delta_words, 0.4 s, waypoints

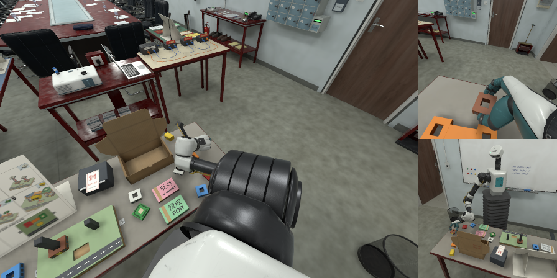R -50 656 553, -21 87 44, 89 -2 46, 44, tips 15 18 124, 24 77 125, 6 78 125, -10 43 56, -22 41 51. Base. Head -65 48. Camera 729, 0 75 67, 100 0 0

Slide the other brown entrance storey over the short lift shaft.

R left 54 up 25 near 26 tipnear 8 ccw 15 tipright 4 close 14t503528493i499484497m499487497r499501500l500500500 B500500500
